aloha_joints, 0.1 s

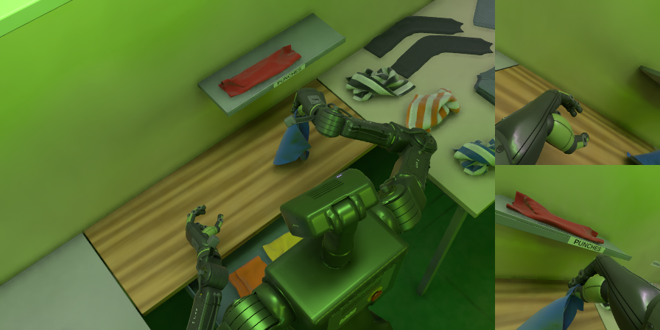R joints 42 55 -27 132 25 -98 72, 491 -302 1056, 40 1 -92, 80 -49 34, 0, tips 14 41 126, 25 48 125, 7 52 126, -10 43 56, -22 42 51. L joints 4 39 -37 131 -10 -42 122, 437 70 931, 44 -83 -34, -88 -47 0, 40, tips 15 -19 124, 24 -74 126, 6 -74 125, -10 -40 66, -21 -39 60. Torso joints 417. Base. Camera -325 439 2433, 46 -31 -83, -62 -79 -5
[0.068, 0.684, -0.649, 2.287, -0.179, -0.736, 2.137, 0.42, 0.015, -0.019, 0.124, 0.024, -0.074, 0.126, 0.006, -0.074, 0.125, -0.010, -0.040, 0.066, -0.021, -0.039, 0.060, 0.735, 0.966, -0.478, 2.301, 0.439, -1.710, 1.260, 0.00, 0.014, 0.041, 0.126, 0.025, 0.048, 0.125, 0.007, 0.052, 0.126, -0.010, 0.043, 0.056, -0.022, 0.042, 0.051, 0.417, 0.000, 0.000, 0.000]

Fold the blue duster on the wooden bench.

[0.068, 0.685, -0.648, 2.287, -0.178, -0.734, 2.137, 0.42, 0.015, -0.019, 0.124, 0.024, -0.074, 0.126, 0.006, -0.075, 0.125, -0.010, -0.040, 0.066, -0.021, -0.039, 0.059, 0.899, 0.826, -0.565, 2.295, 0.438, -1.918, 1.232, 0.00, 0.016, 0.059, 0.119, 0.022, 0.040, 0.122, 0.006, 0.043, 0.122, -0.010, 0.044, 0.056, -0.021, 0.041, 0.052, 0.417, 0.000, 0.000, 0.000]
